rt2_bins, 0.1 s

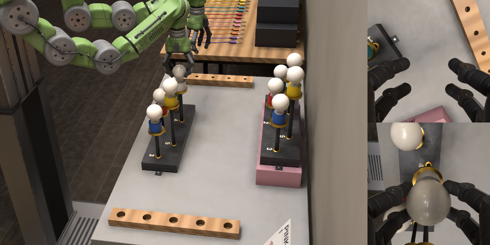R 482 167 256, 0 0 -100, 100 8 0, 35, tips 18 -26 146, 18 25 146, -18 25 146, -18 -26 146. L 513 404 250, 0 0 -100, 49 87 0, 46, tips 19 31 147, 18 -31 146, -18 -31 146, -18 31 147. Base. Camera 844 -1428 1121, -18 81 -56, 98 19 -4

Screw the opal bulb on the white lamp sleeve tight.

0 128 128 129 128 129 127 214 128 126 129 128 131 129 128 132 130 128 125 130 128 128 128 128 128 128 162 128 128 128 128 128 128 128 128 128 128 128 128 128 128 128
